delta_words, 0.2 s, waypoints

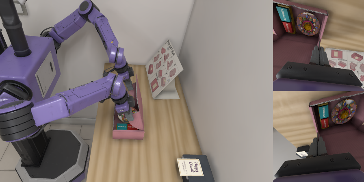R 36 674 547, 38 93 1, -1 0 100, 6. L 31 674 752, 38 93 1, -4 0 100, 6. Base. Camera 840, 6 68 73, 100 -10 0

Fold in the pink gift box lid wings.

R left 33 down 41 away 2 tipaway 2 cw 3 tipright 24 close 6 L left 33 down 42 near 4 tipnear 1 ccw 3 tipright 24 close 6 B500500500
